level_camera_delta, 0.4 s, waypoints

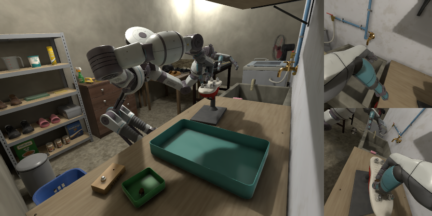R 237 243 978, 0 100 0, 83 0 55, 4, tips 26 39 154, 25 72 154, 9 56 78. L 512 245 1363, 1 68 -73, -100 3 2, 119, tips 21 13 152, 30 -130 154, 6 -130 154. Camera 467, -3 37 93, 100 8 0

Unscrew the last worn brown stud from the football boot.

R505500499500433500496t497504499i500498499m500499501 L502501499500500500500
